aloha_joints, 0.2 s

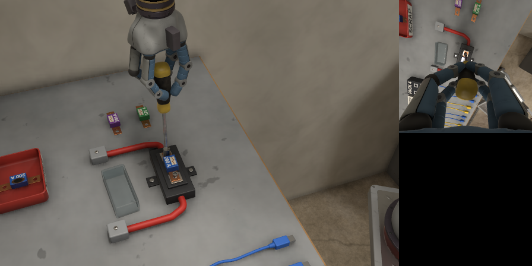R joints 2 17 88 0 75 127, 848 -21 219, 0 0 -100, -63 -78 0, 0, tips 18 -8 146, 18 8 147, -18 13 149, -18 -7 146. Torso joints 307. Base. Camera 643 572 715, 16 -69 -70, -97 -23 0
[0.039, 0.299, 1.539, 0.001, 1.303, 2.209, 0.00, 0.018, -0.008, 0.146, 0.018, 0.008, 0.147, -0.018, 0.013, 0.149, -0.018, -0.007, 0.146, 0.307, 0.000, 0.000, 0.000]

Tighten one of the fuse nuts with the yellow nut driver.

[0.040, 0.293, 1.548, 0.003, 1.293, 2.319, 0.00, 0.013, 0.008, 0.137, 0.018, 0.008, 0.147, -0.018, -0.004, 0.142, -0.018, -0.006, 0.145, 0.307, 0.000, 0.000, 0.000]
